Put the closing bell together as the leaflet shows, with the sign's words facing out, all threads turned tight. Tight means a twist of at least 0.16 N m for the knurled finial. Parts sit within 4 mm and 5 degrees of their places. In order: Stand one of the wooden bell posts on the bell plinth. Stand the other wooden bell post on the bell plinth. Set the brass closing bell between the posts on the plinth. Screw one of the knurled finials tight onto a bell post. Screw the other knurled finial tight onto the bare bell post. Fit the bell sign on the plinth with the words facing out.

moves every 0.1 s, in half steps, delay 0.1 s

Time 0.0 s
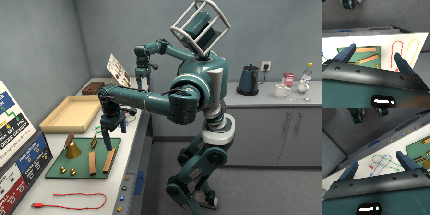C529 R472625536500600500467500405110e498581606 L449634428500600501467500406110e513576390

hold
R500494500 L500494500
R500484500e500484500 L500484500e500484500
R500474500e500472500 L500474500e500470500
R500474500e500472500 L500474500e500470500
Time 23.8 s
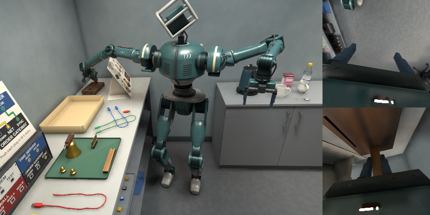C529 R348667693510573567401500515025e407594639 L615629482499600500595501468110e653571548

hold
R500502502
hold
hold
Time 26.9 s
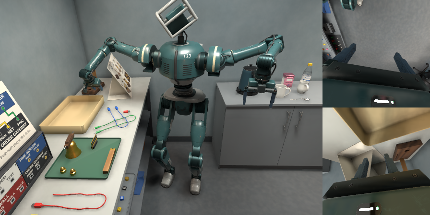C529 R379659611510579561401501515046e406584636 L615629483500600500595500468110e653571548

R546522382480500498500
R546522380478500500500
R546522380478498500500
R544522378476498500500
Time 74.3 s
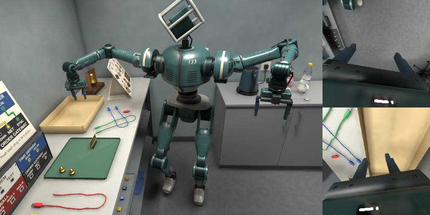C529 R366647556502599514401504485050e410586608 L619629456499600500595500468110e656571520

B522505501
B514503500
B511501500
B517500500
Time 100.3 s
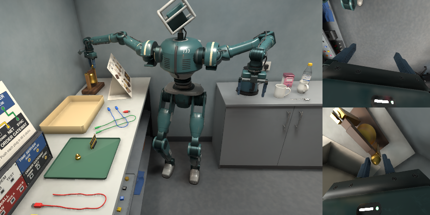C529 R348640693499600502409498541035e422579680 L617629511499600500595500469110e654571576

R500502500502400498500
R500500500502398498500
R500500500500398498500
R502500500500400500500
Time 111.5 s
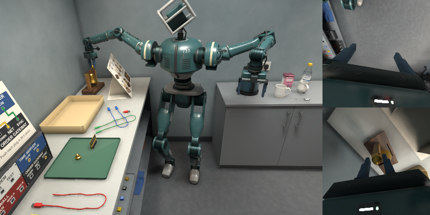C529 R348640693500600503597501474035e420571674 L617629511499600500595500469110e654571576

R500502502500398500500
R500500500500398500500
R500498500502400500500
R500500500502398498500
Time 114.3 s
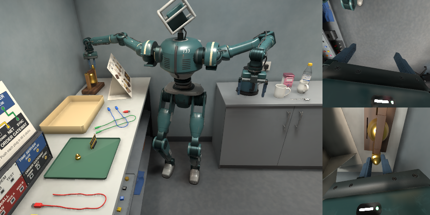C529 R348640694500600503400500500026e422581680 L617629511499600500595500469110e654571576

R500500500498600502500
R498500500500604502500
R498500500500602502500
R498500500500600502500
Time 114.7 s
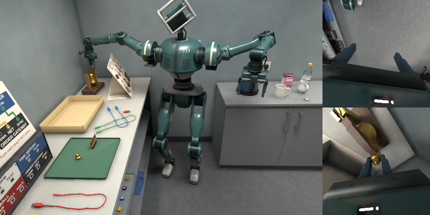C529 R348640693500600503428498569026e422579679 L617629511499600500595500469110e654571576

R498500500500602502500e500494498
R498500500500600502500
R500500502500602502500
R500500502498602502500
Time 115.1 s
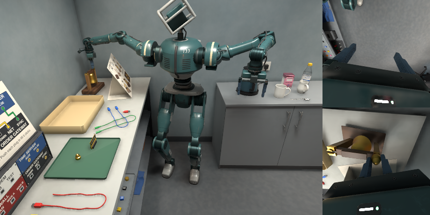C529 R348640693500600503496497600026e422577678 L617629511499600500595500469110e654571576

R498500500498600502500
R498498500500600500500
R500498500498602500500e498494496
R500498500498602502500
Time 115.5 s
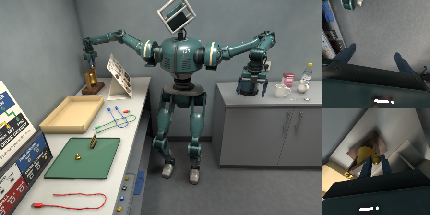C529 R348640694500600503567498574027e421575677 L617629511499600500595500469110e654571576

R500498500498602502500
R500498498498602502500
R498498498498602502500
R498498500498600502500
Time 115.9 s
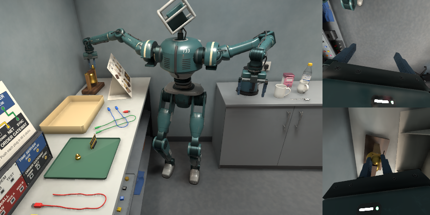C529 R348641693500600502600500507027e420572675 L617629511499600500595500469110e654571576

R498498500500600502500
R498498500500600502500e498492494
R498498500500602502500
R500498502498600502500
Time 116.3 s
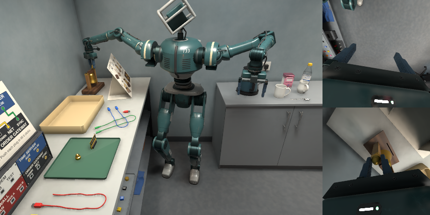C529 R348641693500600502577501436027e419570673 L617629511499600500595500469110e654571576

R500498502500578502500
R500498500500538502500
hold
hold
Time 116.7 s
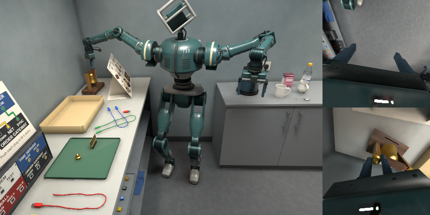C529 R348641693500600502549502413026e419569672 L617629511499600500595500469110e654571576

R500498500500500500500
hold
R500498500500500500510
R500498500500500500509
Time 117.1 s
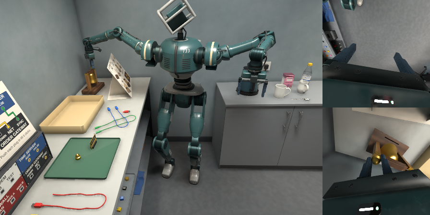C529 R348641693500600502549502413026e419569672 L617629511499600500595500469110e654571576

R500498500502476500500
R500500500502434500500
R500500500500408500500
R502500500500400498500
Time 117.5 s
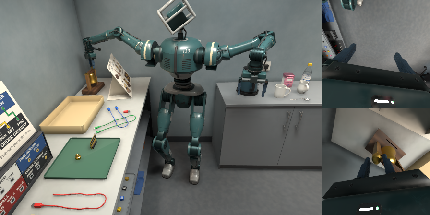C529 R348640693499600502580502441035e420570673 L617629511499600500595500469110e654571576

R502500500502400498500
R500502500502400500500
R500500500502400500500e506514514
R500500502502400500500
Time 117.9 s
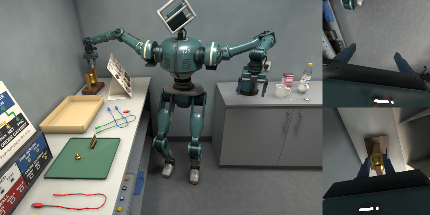C529 R348640693500600503599500513035e421573676 L617629511499600500595500469110e654571576

R500500500502400500500
R500500500502398498500
R500500500500400498500
R500500500500400498500
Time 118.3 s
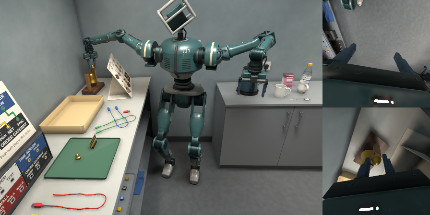C529 R348640693500600502562498578035e421575677 L617629511499600500595500469110e654571576

R500500500502400500500
R500500500502398500500
R500500500500398500500
R500500500500398500500
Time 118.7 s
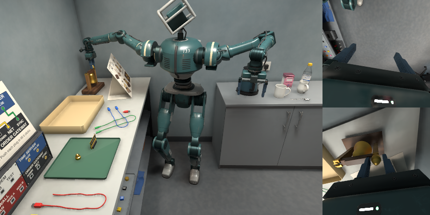C529 R348640693500600502491498600035e422577678 L617629511499600500595500469110e654571576

R500500500502398500500e504512508
R502500502502398498500
R502500500502398498500
R500500500500400500500
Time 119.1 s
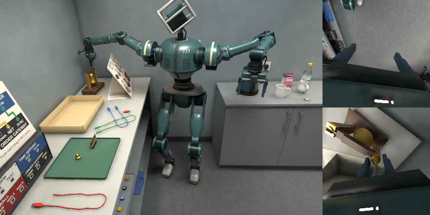C529 R348640694500600503424498564035e422579680 L617629511499600500595500469110e654571576

R500500500500400500500
R500500500502400500500
R500502500502400498500
R500502500502400498500
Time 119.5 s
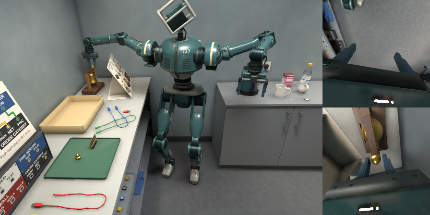C529 R348640694500600503400500494035e423581680 L617629511499600500595500469110e654571576

R500500498500398500500e500514506
R500498500500398500500
R500500502502424500486
R500502500502462498500
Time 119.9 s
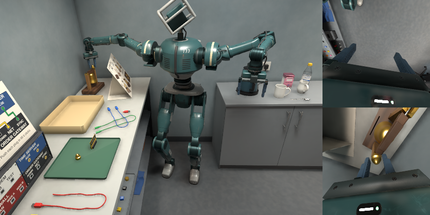C529 R348640694499600503427501431032e423583681 L617629511499600500595500469110e654571576

R500500500500512500500
R500500500498564500500
R500500500498592500500
R500500498500600500494
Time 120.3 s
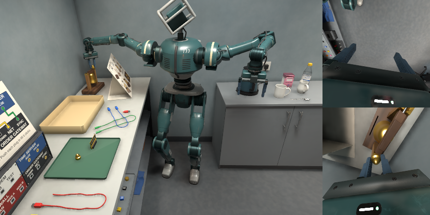C529 R348640694500600502408501461026e423582680 L617629511499600500595500469110e654571576

R500500500500602502500
R500500500498602502500e502498502
R498500500498602502500
R498500500500600502500
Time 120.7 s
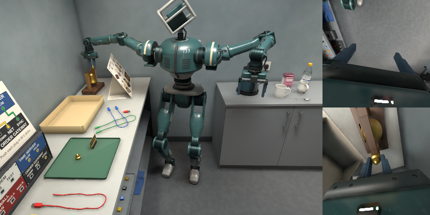C529 R348640694500600502407499537026e422580680 L617629511499600500595500469110e654571576

R498500500500602502500
R498500500500602502500
R498500500500602502500
R498500500500602502500
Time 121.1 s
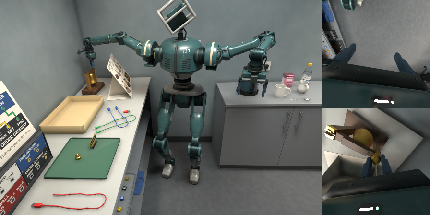C529 R348640693500600502459498591026e422578679 L617629511499600500595500469110e654571576

R500500500500602502500e502494500
R500500502500602502500
R498500502500602502500
R498498500498602502500
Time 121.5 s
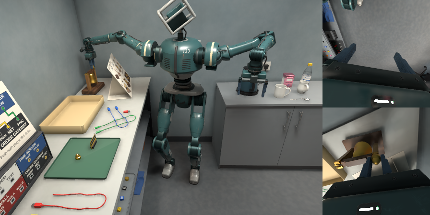C529 R348641694500600503534498594026e422576678 L617629511499600500595500469110e654571576

R500498500498602502500
R500498500498600502500
R500498500498600502500
R498498498498602502500e496494496
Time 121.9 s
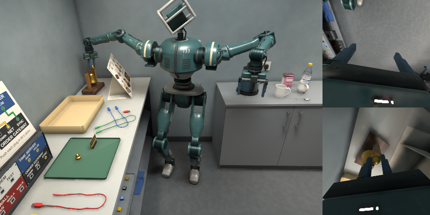C529 R348641694500600503590499544026e421573676 L617629511499600500595500469110e654571576

R498498500498602502500
R498498500498600502500
R500498500500602502500
R500498500500600502500
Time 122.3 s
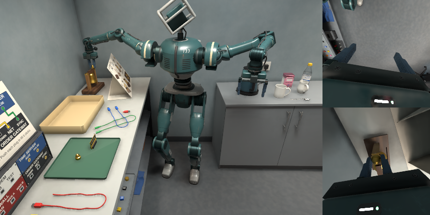C529 R348641693500600503595501469026e420571674 L617629511499600500595500469110e654571576

R498498500498600502500
R498498500498602502500
R500498500500578502500
R500498500500536500500
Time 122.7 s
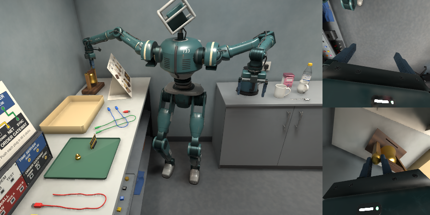C529 R348641693500600503553502415026e419569672 L617629511500600500595500469110e654571576

R500498502500510500500
hold
hold
hold
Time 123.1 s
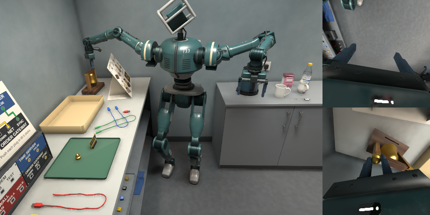C529 R348641694500600502549502413026e419569671 L617629511499600500595500469110e654571576

hold
R500496500
hold
hold
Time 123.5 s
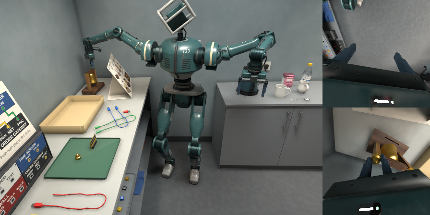C529 R348641694500600502549502413026e419569671 L617629511500600500595500469110e654571576

R502496500500500500510
R502496502500492500509
R500496500500454500500e506510512
R500502498502416500500
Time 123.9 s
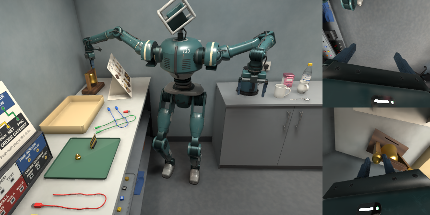C529 R348640694500600502562502421035e419570673 L617629511499600500595500469110e654571576

R500502500502398500500
R500500500502394498500
R500500500502394498500
R500502500502394500500
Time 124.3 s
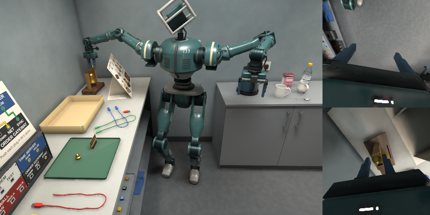C529 R348640694500600503599501488035e420572675 L617629511499600500595500469110e654571576

R500500500500394500500
R502500500500394498500
R500500500502394498500
R500500500502396500500
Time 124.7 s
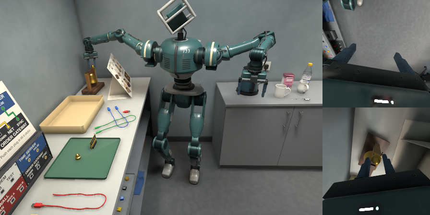C529 R348640694500600502577499563035e421574677 L617629511499600500595500469110e654571576

R500500500502396500500e506514512
R500500500502396500500
R500500500500394500500
R502500500500394498500
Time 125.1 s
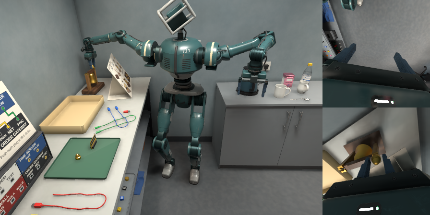C529 R348640693499600502509498600035e422577679 L617629511499600500595500469110e654571576

R500500500502396498500
R500502500502404500486
R500502500500438500500
R500500500500486500500
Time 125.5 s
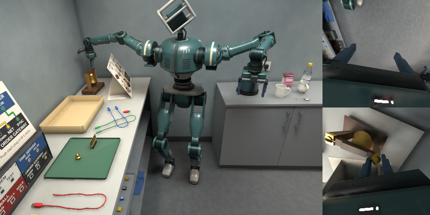C529 R348640694499600502446498584026e422578679 L617629511499600500595500469110e654571576

R500498500500538500500
R500498500500580500500
R500498500498598502494e500496500
R500498500498602502500
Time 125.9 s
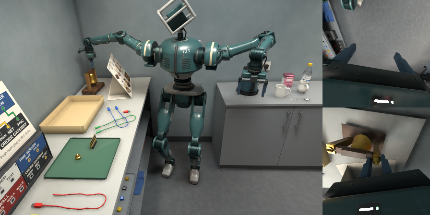C529 R348640694500600503491497600026e422577679 L617629511500600500595500469110e654571576

R500498500498600502500
R500498500498600500500
R500498500498598500500
R500498500498598502500
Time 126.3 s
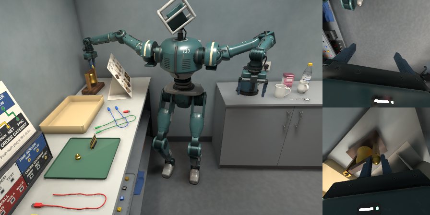C529 R348640694500600503562498578026e421575677 L617629511499600500595500469110e654571576

R500498500498600502500
R498498498498600502500
R498498498498600502500e496494496
R498498500498600502500
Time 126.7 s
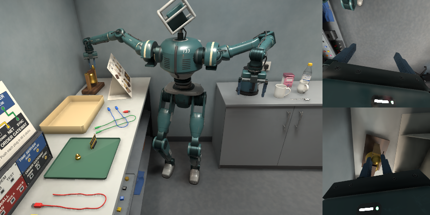C529 R348640694500600503599500514026e421573676 L617629511499600500595500469110e654571576

R500498500498600502500
R500498500500594502500
R500498500500560500500
R500498500500522500500
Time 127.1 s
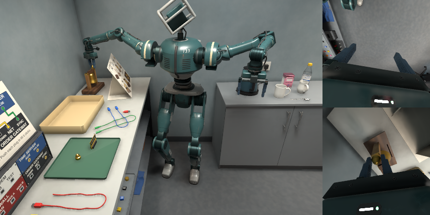C529 R348640693500600503589501454027e420571674 L617629511499600500595500469110e654571576

hold
hold
R500500500500508500500
R500500500500516500500
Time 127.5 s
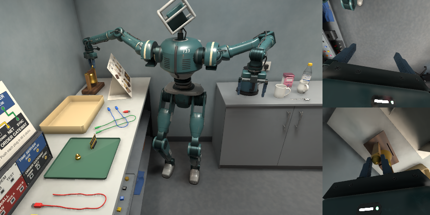C529 R348640694500600503587501451026e420571674 L617629511499600500595500469110e654571576

R500500500500520500500
R500500500500496500500
hold
hold
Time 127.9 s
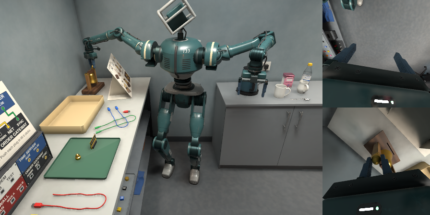C529 R348640694500600503586502449026e420571674 L617629511499600500595500469110e654571576

hold
hold
hold
R500500500500500500515
hold
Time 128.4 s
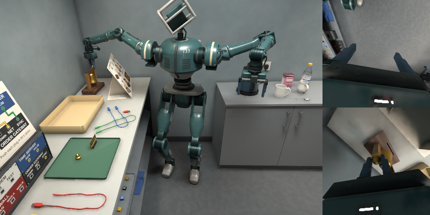C529 R348640694500600503586502449026e420571674 L617629511499600500595500469110e654571576

hold
hold
R500492500
R500474500
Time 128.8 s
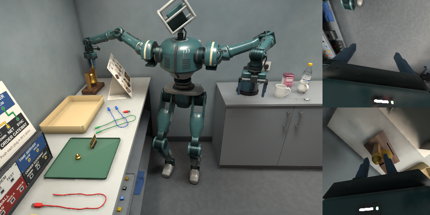C529 R348640694500600503586501449041e420570674 L617629511499600500595500469110e654571576

R500458498500496500500
R502454492500486500500
R506460484500474500500
R510474470500458500500
